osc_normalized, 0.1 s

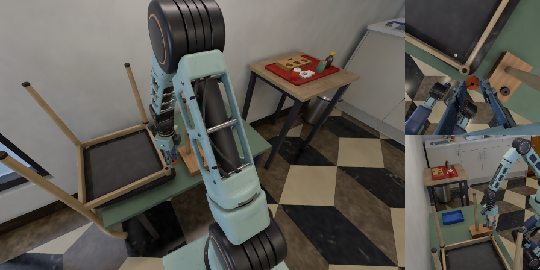R 466 43 155, -1 0 -100, 77 -64 -1, 34. Base. Camera -7 102 795, 63 -28 -72, -41 -91 0

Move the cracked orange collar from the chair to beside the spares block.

[-0.004, -0.026, -0.003, -0.006, 0.003, -0.116, 0.57, 0.000, 0.000, 0.000]
